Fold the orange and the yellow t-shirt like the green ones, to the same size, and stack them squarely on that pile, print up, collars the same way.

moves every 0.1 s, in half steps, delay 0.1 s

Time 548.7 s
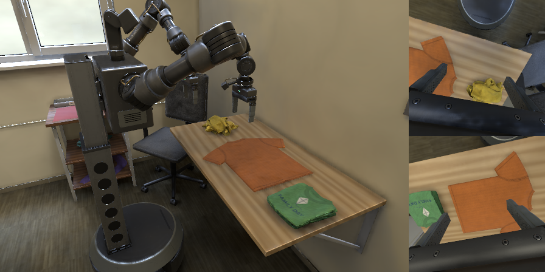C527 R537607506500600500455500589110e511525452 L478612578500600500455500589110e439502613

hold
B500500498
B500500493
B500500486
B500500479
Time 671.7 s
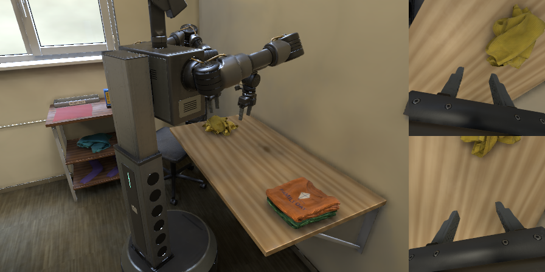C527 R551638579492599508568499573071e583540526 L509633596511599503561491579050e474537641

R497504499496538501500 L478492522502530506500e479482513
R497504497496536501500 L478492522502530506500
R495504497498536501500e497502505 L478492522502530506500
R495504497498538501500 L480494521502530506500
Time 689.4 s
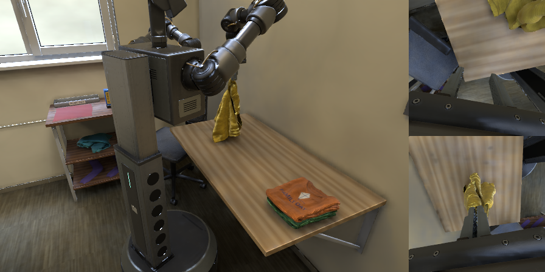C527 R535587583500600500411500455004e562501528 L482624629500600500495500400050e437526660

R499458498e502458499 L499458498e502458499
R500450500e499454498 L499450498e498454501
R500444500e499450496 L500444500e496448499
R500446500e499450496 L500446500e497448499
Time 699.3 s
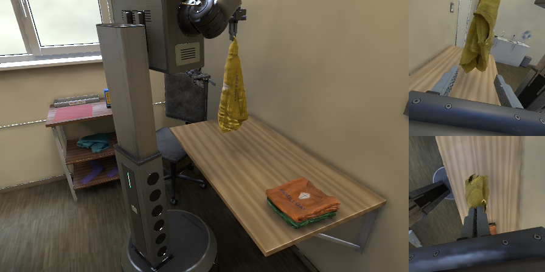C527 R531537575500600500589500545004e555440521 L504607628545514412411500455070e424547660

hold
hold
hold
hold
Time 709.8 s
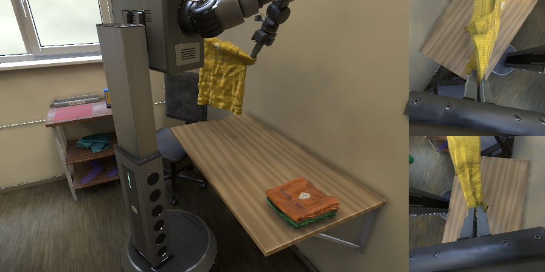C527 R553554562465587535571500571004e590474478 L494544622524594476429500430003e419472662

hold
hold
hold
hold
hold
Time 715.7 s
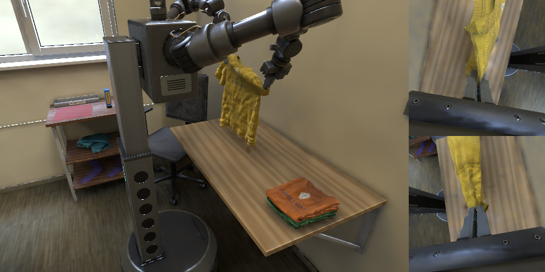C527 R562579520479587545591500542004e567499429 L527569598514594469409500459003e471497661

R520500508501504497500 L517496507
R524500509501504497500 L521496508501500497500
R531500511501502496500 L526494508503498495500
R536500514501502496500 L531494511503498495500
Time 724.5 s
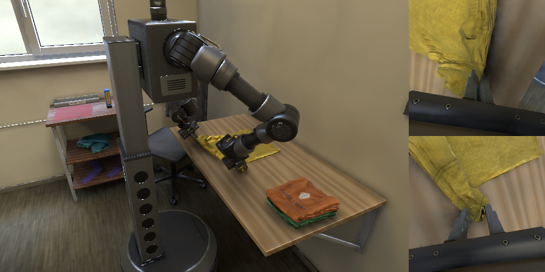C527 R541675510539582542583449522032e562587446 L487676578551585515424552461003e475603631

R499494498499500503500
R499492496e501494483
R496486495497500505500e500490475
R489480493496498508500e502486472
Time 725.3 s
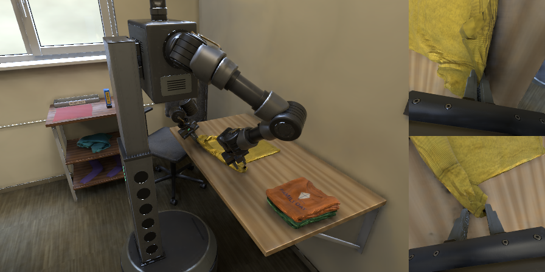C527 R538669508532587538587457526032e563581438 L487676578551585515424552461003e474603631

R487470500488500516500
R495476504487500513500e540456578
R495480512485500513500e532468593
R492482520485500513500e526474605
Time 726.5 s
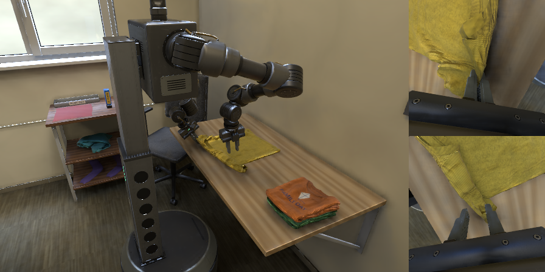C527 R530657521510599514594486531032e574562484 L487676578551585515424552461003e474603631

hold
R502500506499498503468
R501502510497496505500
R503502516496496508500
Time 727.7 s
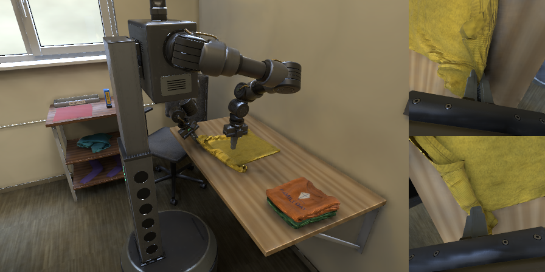C527 R531660531492600504592506538000e573561488 L488676578551585515424552461003e474603631

R500516521494496513500
R498516520494496513500
R497516518493496511500
R496520514493496511500
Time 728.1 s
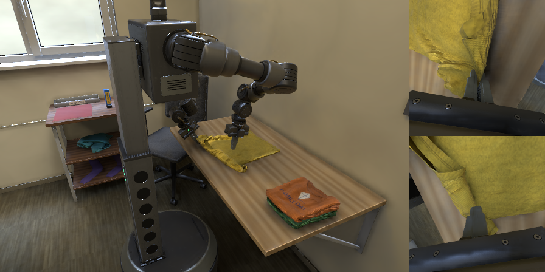C527 R531663536481598498590518540000e571563494 L488676578551585515424552461003e474603631

R494524513493496511500
R493530511491496511500
R495532510491496511500
R496534508492496509500
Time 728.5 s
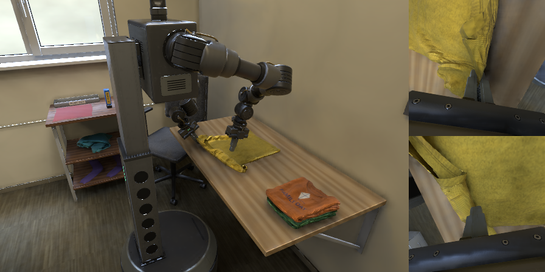C527 R530668539475596492587526541000e568566498 L488676578551585515424552461003e474603631

R496530508494498506500
R496524508496498506500
R496518506497498503500
R492512501
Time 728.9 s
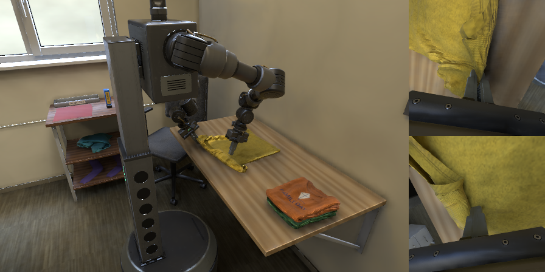C527 R530674540469594487585533542000e564570503 L488676578551585515424552461003e474603631

R488506495
R484502490
R480502490
R477500488
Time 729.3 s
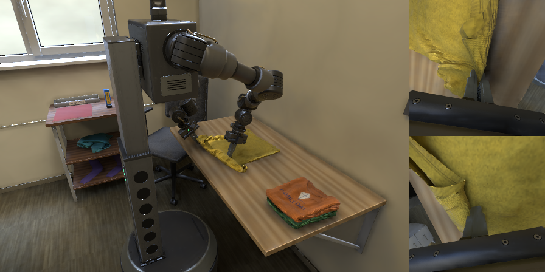C527 R527676540469594486584534542000e563572504 L487676578551585515424552461003e474603631

R475498489
R473496488
R472496486
R472492486
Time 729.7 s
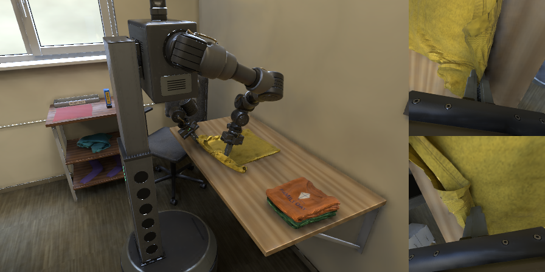C527 R522676537469594486584534542000e563573502 L488676578551585515424552461003e474603631

R474490485
R472486486
R472484486501500497500
R472486486503500495500
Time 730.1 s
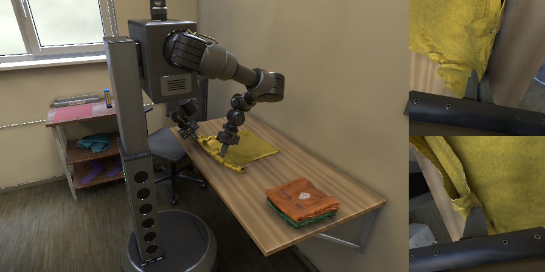C527 R516673534470594486584533542000e564573500 L488676578551585515424552461003e474603631

R472490486503500495500
R470494485503500495500
R470498485502500493500
R470500485503500491500
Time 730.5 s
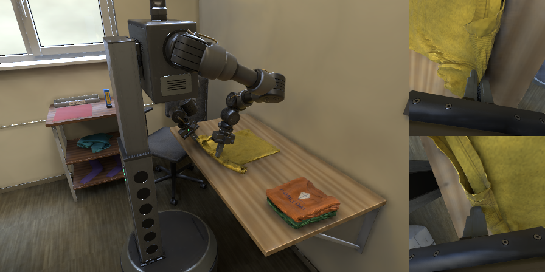C527 R510671531473596488586529542000e563574500 L488676578551585515424552461003e474603631

R470500485505500490500
R469500483505500490500
R472500484503500491500e490506514
R474498485502500493500
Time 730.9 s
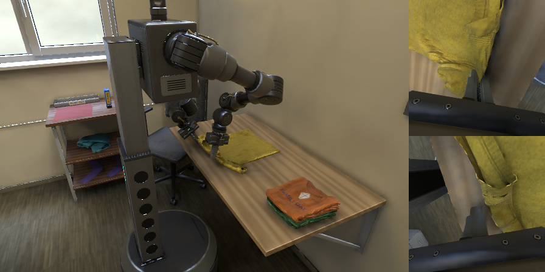C527 R505671528479597491587523543000e562576500 L488676578551585515424552461003e474603631

R477494486503500495500
R480492490
R482492491501500497500
R487494494
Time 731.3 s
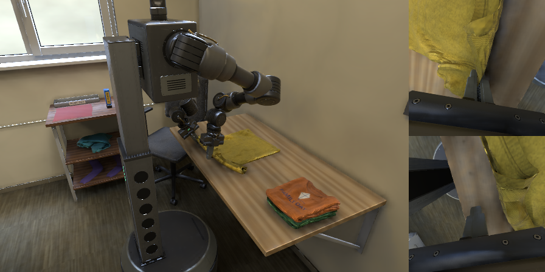C527 R500670525483598493588518544000e560577503 L487676578551585515424552461003e474603631

R490496495
hold
hold
hold
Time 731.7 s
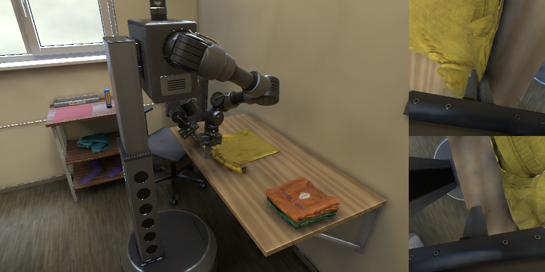C527 R498670524484598493588518544000e560578503 L488676578551585515424552461003e474603631

hold
R501494502500500500540
R501486504499500503540
R504478507499500504540
R507472510499500509537
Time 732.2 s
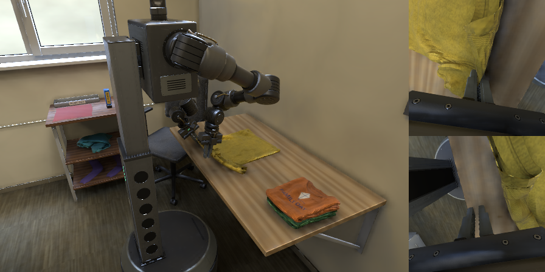C527 R498667525482598493588519543024e561576504 L487676578551585515424552461003e474603631

R510466511499500511500
R511464515498500513500
R512466517498500513500
R514468518498500513500
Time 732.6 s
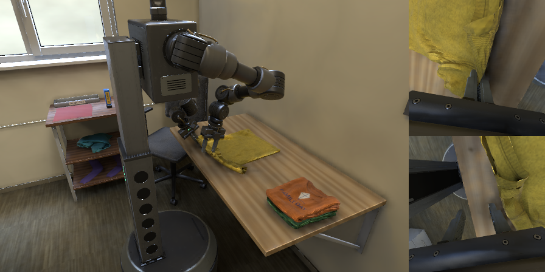C527 R500661528475597492586526543046e564571502 L488676578551585515424552461003e474603631

R516474518498500513500
R516480518498500513500
R518490517496500514500
R521494519496498514500
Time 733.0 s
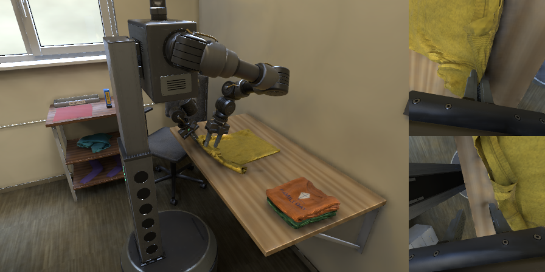C527 R504656531466594490583535543046e567567500 L488676578551585515424552461003e474603631

R526498521497498516500
R529502524497500516500
R533504525497500516500
R533504525497498516500
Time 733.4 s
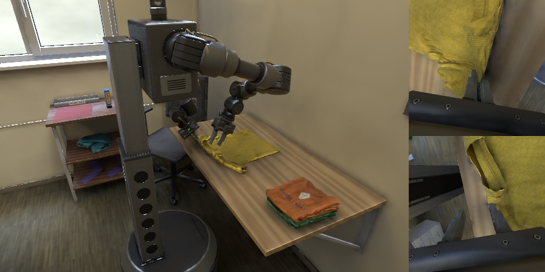C527 R509656536456589487579545542046e568565499 L488676578551585515424552461003e474603631

R534504527497498516500
R533504525496500514500
R533506523496500514500
R530508520496498514500
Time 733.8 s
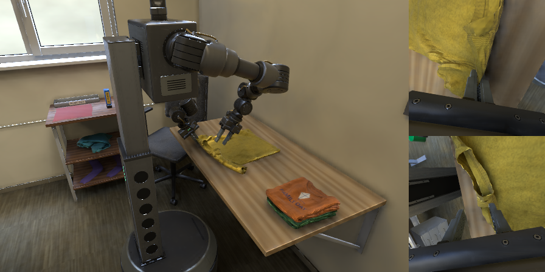C527 R517657542446583484572555541046e566565502 L487676578551585515424552461003e474603631

R522510516496498514500
R516510512498498513500
R514516510498498513500
R513524506496498514500
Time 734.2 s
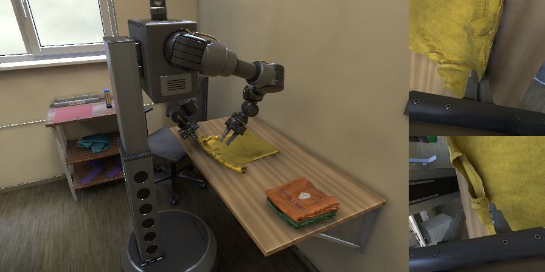C527 R521659544439577482567562541046e564566507 L488676578551585515424552461003e474603631

R510528505496500514500
R508530506497500511500
R501526504498498507500
R496522501497498505500
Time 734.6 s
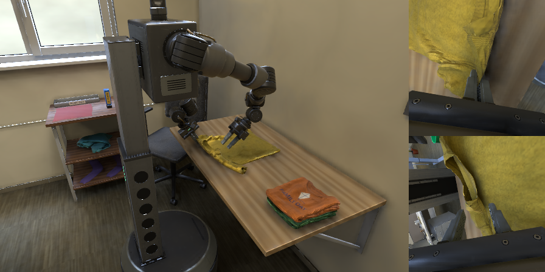C527 R523665545432571480560569540046e558570514 L488676578551585515424552461003e474603631

R489518497
R481516493
R478512490500500500500
R475510489
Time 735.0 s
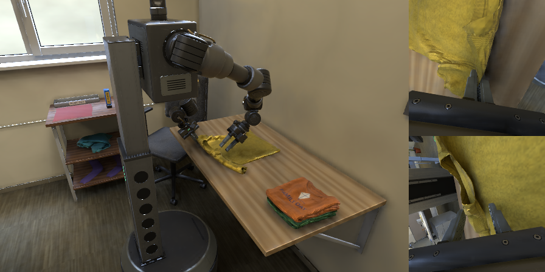C527 R519668544431569478559571540046e554574516 L487676578551585515424552461003e474603631

R476508491499500503500
R476508491
R480506492
R483504493501500502500
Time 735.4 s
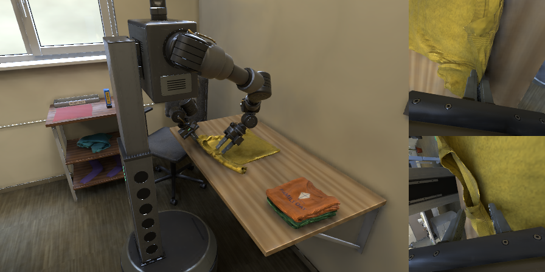C527 R514670543430568478558572539046e554576514 L488676578551585515424552461003e474603631

R487502494
R490500495
hold
hold
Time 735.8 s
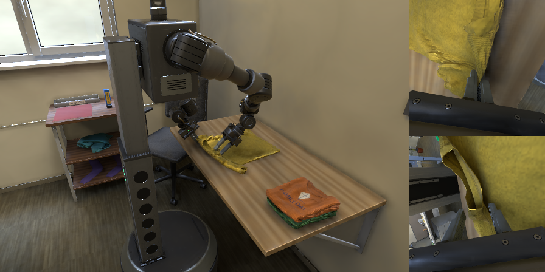C527 R513670542430568478557572539046e554577513 L488676578551585515424552461003e474603631

hold
hold
R497500499500500500460
R497500499500500500460
R496500499500500500460
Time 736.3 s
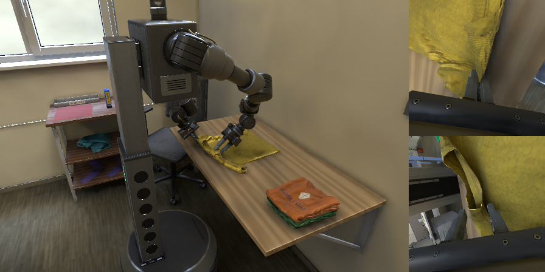C527 R512670541430568478557572539026e555577512 L488676578551585515424552461003e474603631

R497502499
R497502497
R497500497
R496500499
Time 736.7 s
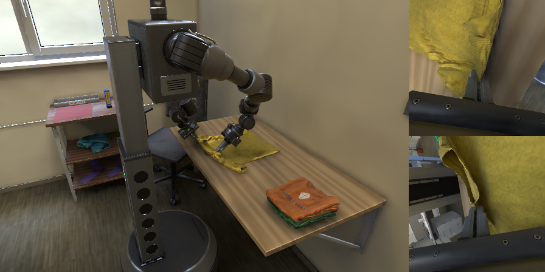C527 R512671541430568478557572539003e555577512 L487676578551585515424552461003e474603631

R496500499
hold
hold
hold
R499496498499500498500
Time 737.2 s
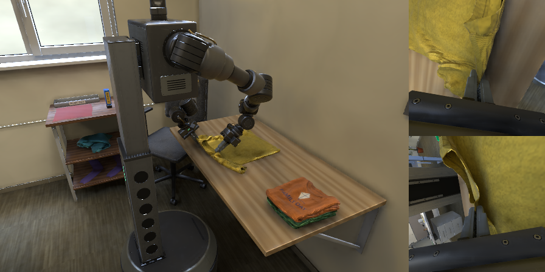C527 R511671541430568478557572539003e555577512 L488676578551585515424552461003e474603631

R497494499502500493500
R497490497505502488500
R496488495505502484500
R494486496507502481500
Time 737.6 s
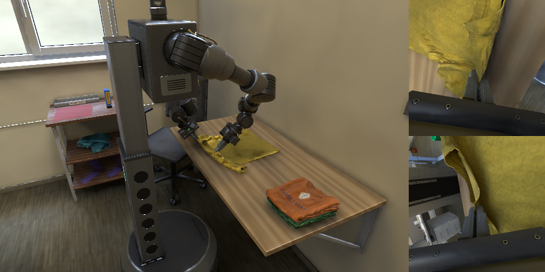C527 R511669541434572480562568540003e557576509 L487676578551585515424552461003e474603631

R492486496510502478500
R492490494509504476500
R489494493509504476500
R489496491510504474500
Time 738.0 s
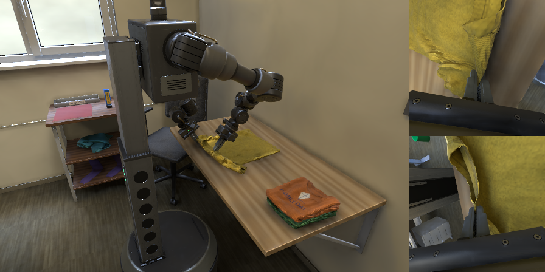C527 R509667539446583485572554543003e562574502 L488676578551585515424552461003e474603631

R489498491510502474500
R486500490512502471500
R484502490511504469500
R484502488511504469500
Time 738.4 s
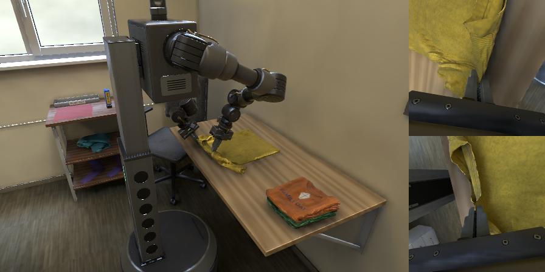C527 R506667538463593493582536545003e564573499 L488676578551585515424552461003e474603631

R484502488511502469500
R484502488511502469500
R484504490512502471500
R486508490510502472500
